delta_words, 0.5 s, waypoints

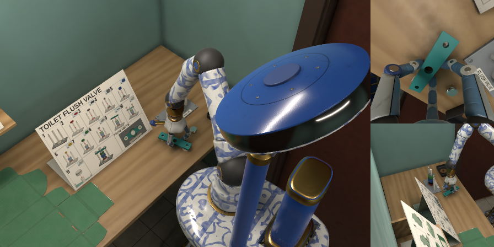R -37 1450 1077, 0 100 -1, 44 1 90, 39, tips 0 -30 147, 22 14 146, -22 14 146. Base. Camera 1472, 0 78 63, 100 0 0

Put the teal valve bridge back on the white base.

R left 2 up 108 away 49 ccw 28 close 15t500508497i498495498m502495498
